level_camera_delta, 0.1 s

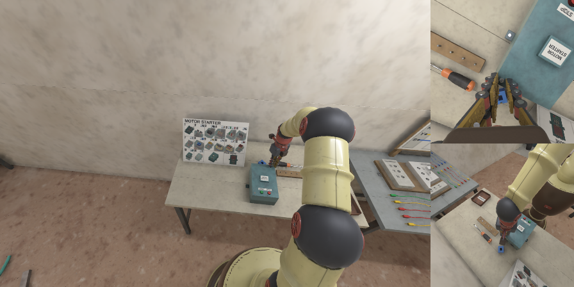R 344 848 590, 0 100 -1, -91 0 -42, 14. Base. Camera 972, 0 75 67, 100 0 0

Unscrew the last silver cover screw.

R500500500500500500486 B500500500
